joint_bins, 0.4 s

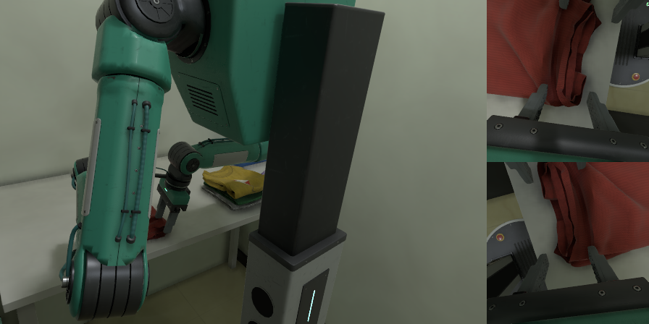R joints 25 13 -88 108 16 -82 9, 276 96 48, 15 22 -96, 98 -15 12, 60. L joints -26 19 -8 124 26 -85 -79, 298 220 48, 9 -26 -96, -99 9 -12, 60. Torso joints 810. Base. Camera -475 513 603, 67 -63 -38, -66 -75 9

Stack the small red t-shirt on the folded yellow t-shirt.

128 128 128 125 128 130 127 140 129 127 127 125 127 130 128 140 128 128 128 128
